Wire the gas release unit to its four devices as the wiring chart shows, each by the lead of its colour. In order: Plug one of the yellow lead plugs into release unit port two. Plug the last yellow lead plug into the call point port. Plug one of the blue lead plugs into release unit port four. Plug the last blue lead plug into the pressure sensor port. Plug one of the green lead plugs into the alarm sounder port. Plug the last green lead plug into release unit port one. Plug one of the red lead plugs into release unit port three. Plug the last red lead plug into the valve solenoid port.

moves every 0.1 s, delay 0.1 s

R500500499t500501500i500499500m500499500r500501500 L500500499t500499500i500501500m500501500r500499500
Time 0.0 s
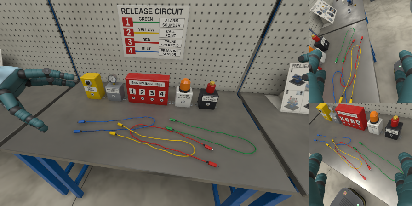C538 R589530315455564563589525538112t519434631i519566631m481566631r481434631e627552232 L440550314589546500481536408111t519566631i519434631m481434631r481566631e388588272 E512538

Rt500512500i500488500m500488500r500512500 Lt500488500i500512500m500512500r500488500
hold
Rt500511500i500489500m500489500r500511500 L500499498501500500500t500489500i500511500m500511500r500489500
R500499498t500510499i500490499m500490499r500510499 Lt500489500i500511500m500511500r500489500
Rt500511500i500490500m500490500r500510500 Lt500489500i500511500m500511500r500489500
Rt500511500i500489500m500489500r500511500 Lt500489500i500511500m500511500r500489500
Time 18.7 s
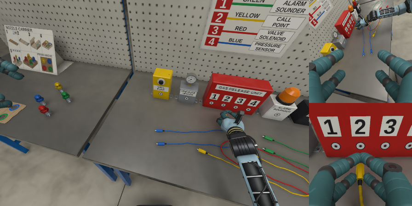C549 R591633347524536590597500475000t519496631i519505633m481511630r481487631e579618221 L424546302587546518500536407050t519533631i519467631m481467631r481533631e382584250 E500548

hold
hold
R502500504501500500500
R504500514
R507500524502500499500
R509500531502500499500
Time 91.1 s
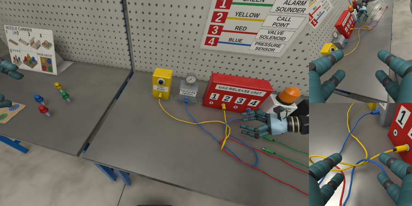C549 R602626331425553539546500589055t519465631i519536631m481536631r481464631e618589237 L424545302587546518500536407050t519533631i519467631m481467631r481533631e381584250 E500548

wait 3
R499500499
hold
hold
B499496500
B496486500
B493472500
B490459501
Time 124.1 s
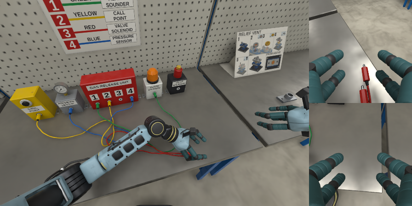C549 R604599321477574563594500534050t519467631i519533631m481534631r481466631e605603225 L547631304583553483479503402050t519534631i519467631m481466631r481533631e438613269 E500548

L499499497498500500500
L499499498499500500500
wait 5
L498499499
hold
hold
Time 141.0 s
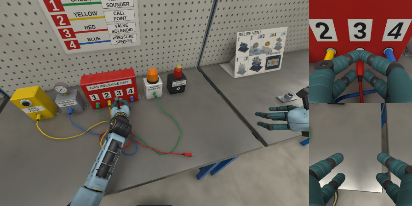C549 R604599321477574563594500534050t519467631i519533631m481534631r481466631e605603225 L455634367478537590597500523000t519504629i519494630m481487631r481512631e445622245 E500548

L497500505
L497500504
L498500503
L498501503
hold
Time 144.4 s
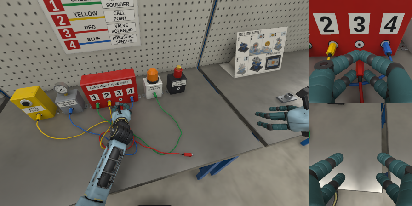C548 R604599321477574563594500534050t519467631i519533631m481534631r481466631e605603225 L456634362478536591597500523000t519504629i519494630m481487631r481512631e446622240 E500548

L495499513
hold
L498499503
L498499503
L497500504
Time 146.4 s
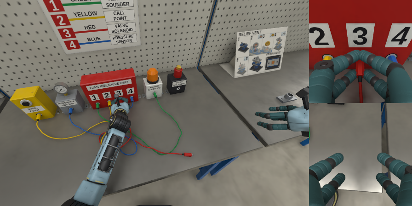C549 R604599321477574563594500534050t519467631i519533631m481534631r481466631e605603225 L454634372478537590597500523000t519504629i519494630m481487631r481512631e446621248 E500548

L498500503
L498500503
hold
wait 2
L498500502501500500500
L497500503504500500500
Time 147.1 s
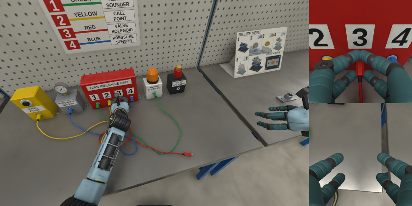C548 R604599321477574563594500534050t519467631i519533631m481534631r481466631e605603226 L454634373478537590597500523000t519504629i519494630m481487631r481512631e446621250 E500548

L497500504505500501500
L497500505505500501500
L497500505504500501500
L497499506
hold
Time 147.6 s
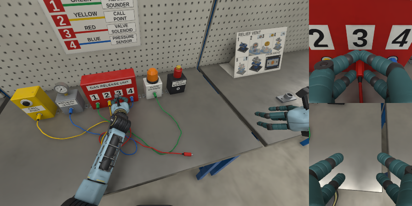C548 R604599321477574563594500534050t519467631i519533631m481534631r481466631e605603226 L453634374478533592597500523000t519504629i519494630m481487631r481512631e446621250 E500548

L497499507
L497500506
L497499505
L497499505
L496499506
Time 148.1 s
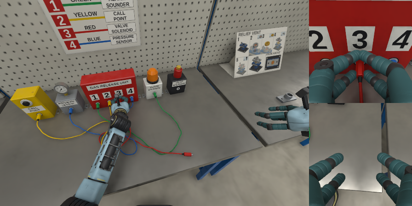C548 R604599321477574563594500534050t519467631i519533631m481534631r481466631e605603226 L453634375478533592597500523000t519504629i519494630m481487631r481512631e446620250 E500548

hold
hold
Lm500532480
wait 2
L499500498
L499500496
hold
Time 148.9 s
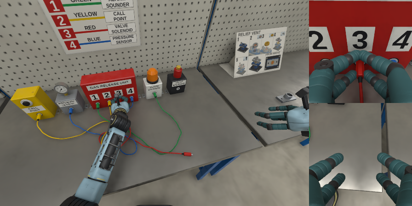C548 R604599321477574563594500534050t519467631i519533631m481534631r481466631e605603226 L453634375478533592597500523000t519504629i519494630m481487630r481512631e446621250 E500548

L499499497
L499499497
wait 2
L499499498t500482489m500531481
Lt500493495i500517489m500521489r500479488
L499498498t500514501i500492499m500497499r500503498
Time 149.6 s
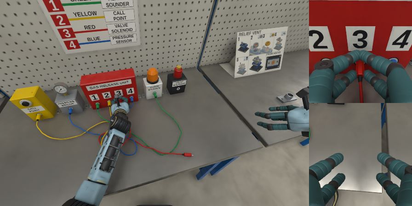C549 R604599321477574563594500534050t519467631i519533631m481534631r481466631e605603225 L453634374478532592597500523000t519504629i519494630m481487631r481512631e447621248 E500548

L499497497t500528502i500473501m500479501r500521500
L500492495499501500500t500526502i500470502m500476500r500524500
L501487492496503499500t500521501m500477500r500523500
L502480487493507499500m500489500r500511500
L505475481489512499500m500497500
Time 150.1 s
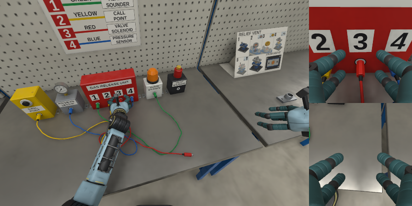C549 R604599321477574563594500534050t519467631i519533631m481534631r481466631e605603225 L453632372480534592598500522048t519533631i519468631m481465631r481535631e446621248 E500548

L508475474488517500500
L511479469487520501500r500499500e460499495
L513487466487522502500
L515494464488524503500
L515498464488524503500
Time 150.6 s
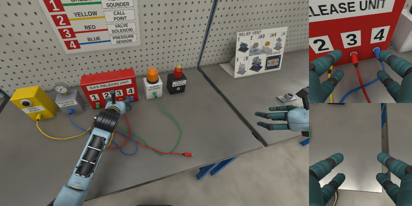C549 R605599321477574563594500534050t519467631i519533631m481534631r481466631e606603225 L458625362499549587600503499054t519536631i519465631m481464631r481536631e434621246 E500548

L515500464488524503500
L515500464489524503500
L515501464490525503500
L515501463491525502500
L514501462492526501500
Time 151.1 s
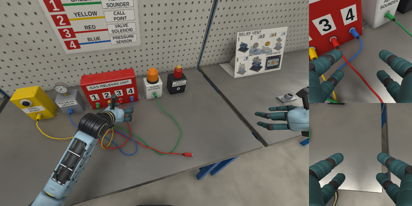C549 R605599321477574563594500534050t519467631i519533631m481534631r481466631e606603225 L464625348523561576594505467054t519536631i519465631m481464631r481536631e421619242 E500548

L514501462493526500500
L514501462494526500500e467485493
L514500462496526499500
L514501462497526498500
L513501462498526497500
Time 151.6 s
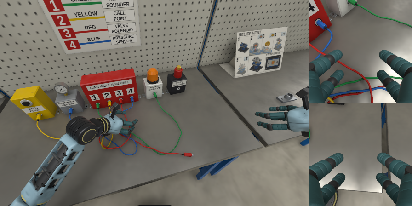C549 R605600321477574563594500534050t519467631i519533631m481534631r481466631e606603225 L471625333546566559578502437054t519536631i519465631m481464631r481535631e409614239 E500548

L513501462499527497500
L512501463499526496500
L512501463500526496500
L512501464500526495500
L513501464501526495500
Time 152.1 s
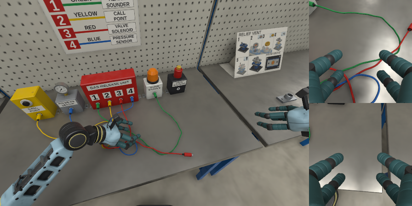C548 R605600321477574563594500534050t519467631i519533631m481534631r481466631e606603225 L476626318566565538551499414054t519536631i519465631m481464631r481535631e399608235 E500548

L513501464501526494500
L513500464502526494500
L512501464502526494500
L512501465502525494500
L511501467502523494500
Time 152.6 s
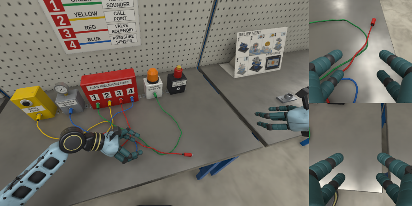C548 R605600321477574563594500534050t519467631i519533631m481534631r481466631e606603225 L482626304579559514519499402054t519536631i519465631m481464631r481535631e395604234 E500548

L510501471502520494500
L507500478501516495500
L505500484501512496500
L503500490
hold
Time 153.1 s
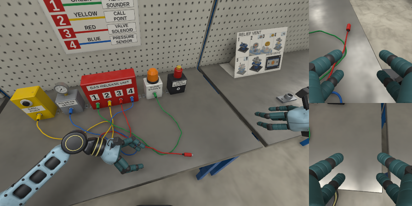C548 R605600321478574563594500534050t519467631i519533631m481534631r481466631e606603225 L486626294585553496495501400054t519536631i519465631m481464631r481535631e395604234 E500548

hold
hold
hold
B500499500
B502493500
B505482500
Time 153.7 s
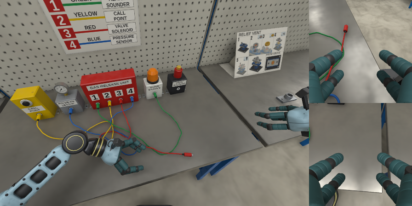C548 R605599321478574563594500534050t519467631i519533631m481534631r481466631e607603226 L486627293585553495493501400054t519536631i519465631m481464631r481535631e396604234 E500548

B508468500
B510457500
B512449500
B514445499
B514445499
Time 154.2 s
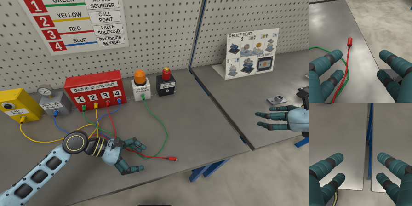C548 R605600321477574563594500533050t519467631i519533631m481534631r481466631e603603225 L486627293585553495493501400054t519536631i519465631m481464631r481535631e392605234 E500548

B513448500
B512454500
B509463500
B506475500
B503488500
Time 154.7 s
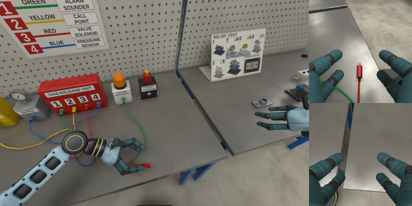C549 R604600321477574563594500534050t519467631i519533631m481534631r481466631e604603225 L485627293585553495493500400054t519536631i519465631m481464631r481535631e393604233 E500548

hold
hold
hold
hold
hold
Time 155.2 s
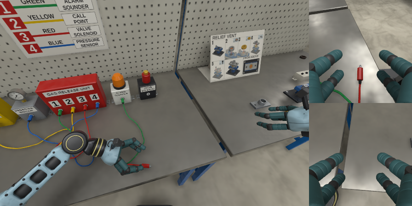C548 R605599321478574563594500534050t519467631i519533631m481534631r481466631e607603225 L486627293585553495493501400054t519536631i519465631m481464631r481535631e395604234 E500548

hold
hold
hold
L500510499500500494500t500495500i500505500m500505500r500495500
L502521498499500489500
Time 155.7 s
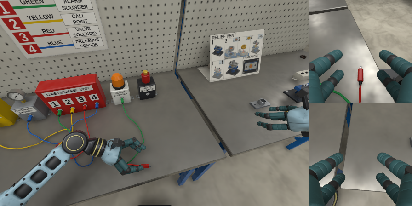C548 R605599321478574563594500534050t519467631i519533631m481534631r481466631e606603225 L486627293585552495493501400053t519535631i519465631m481465631r481535631e395605234 E500548

L504531498499500485500t500495500i500505500m500505500r500495500
L504535498499500485500t500495500i500505500m500505500r500495500
L502535498499499489500t500495500i500505500m500505500r500495500
L501532498t500495500i500505500m500505500r500495500
L500525498t500494500i500505500m500505500r500495500
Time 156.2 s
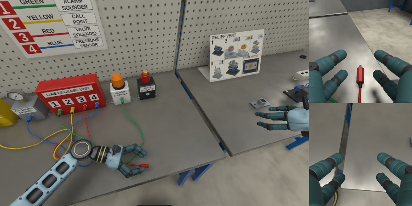C548 R605600321478574563594500534050t519467631i519533631m481534631r481466631e606603225 L487639293593536494494500400038t519527631i519472631m481472631r481528631e401609229 E500548

L500517499t500494500i500505500m500505500r500495500
Lt500494500i500506500m500505500r500495500
Lt500494500i500505500m500505500r500495500
Lt500494500i500505500m500505500r500495500
Lt500494500i500505500m500505500r500495500
